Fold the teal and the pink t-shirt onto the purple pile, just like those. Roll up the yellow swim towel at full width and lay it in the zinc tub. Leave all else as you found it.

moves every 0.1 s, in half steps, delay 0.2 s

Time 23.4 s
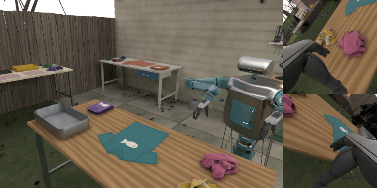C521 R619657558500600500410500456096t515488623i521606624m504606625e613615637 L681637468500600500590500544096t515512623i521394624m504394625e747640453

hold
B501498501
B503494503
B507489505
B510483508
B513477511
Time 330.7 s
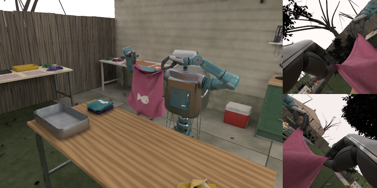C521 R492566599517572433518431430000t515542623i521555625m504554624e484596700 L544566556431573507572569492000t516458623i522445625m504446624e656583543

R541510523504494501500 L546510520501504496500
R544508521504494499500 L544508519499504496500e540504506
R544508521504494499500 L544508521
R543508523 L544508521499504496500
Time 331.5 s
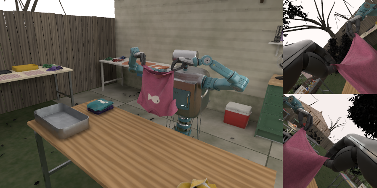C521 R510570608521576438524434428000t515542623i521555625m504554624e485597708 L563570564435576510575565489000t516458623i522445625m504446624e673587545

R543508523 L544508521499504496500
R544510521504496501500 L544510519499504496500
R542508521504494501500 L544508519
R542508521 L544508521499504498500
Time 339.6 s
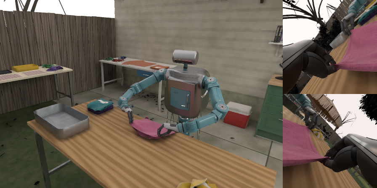C521 R484678562521582446529442424000t515542623i521555625m504554624e494642669 L538677518444582510581557486000t516458623i522445625m504446624e642639545

R478532477 L481528473
R486522483 L486520483
R492510491 L495512490
hold
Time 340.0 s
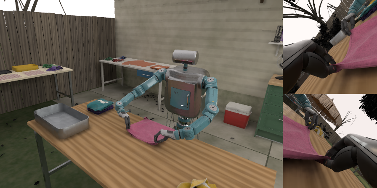C521 R480684557521581446529442424000t515542623i521555625m504554624e501641654 L533684513444582510581557486000t516458623i522445625m504446624e628641549

hold
hold
L498500499
hold
hold
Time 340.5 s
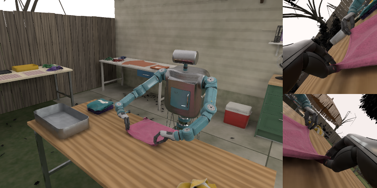C521 R480685556521582446529442424000t515542623i521555625m504554624e501641653 L533685512444582509581557486000t516458623i522445625m504446624e627641549

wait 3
B501500500
B508501500
B522501500
R497504497 B537500500
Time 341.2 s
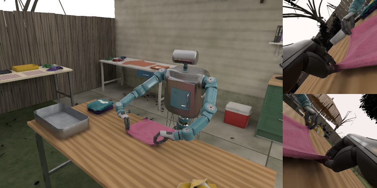C521 R479684556520582446529442424000t515542623i521555625m504554624e501641652 L532684512444582509581557486000t516458623i522445625m504446624e626641548

B549500500
B555500500
B555500500
B550500500
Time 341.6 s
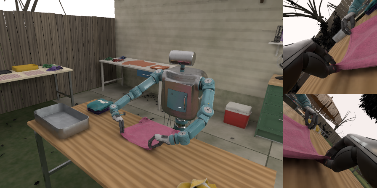C521 R466685540520582446529442423000t515542623i521555625m504554624e488640637 L519685496444582509581557487000t516458623i522445625m504446624e614641533

B541500500
B528501500
B512501500
hold
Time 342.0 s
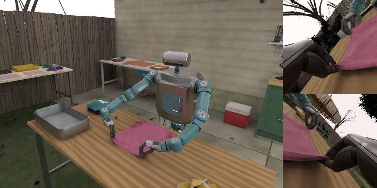C521 R454685526521582446528442423000t515542623i521555625m504554624e476640622 L507685482444582510581557487000t516458623i522445625m504446624e602641519

L503496503
hold
hold
hold
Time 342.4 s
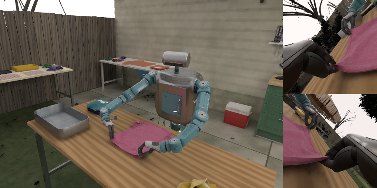C521 R454685526521582446529442423000t515542623i521555625m504554624e476640622 L508685482444582509581557486000t516458623i522445625m504446624e602641519

hold
hold
hold
hold
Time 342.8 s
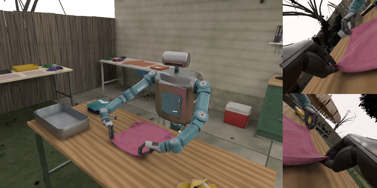C521 R454685526521582446529442423000t515542623i521555625m504554624e476640622 L508685482444582509581557487000t516458623i522445625m504446624e602641519

R498512501
R497522503
R499516502
Rt501508497i499493498
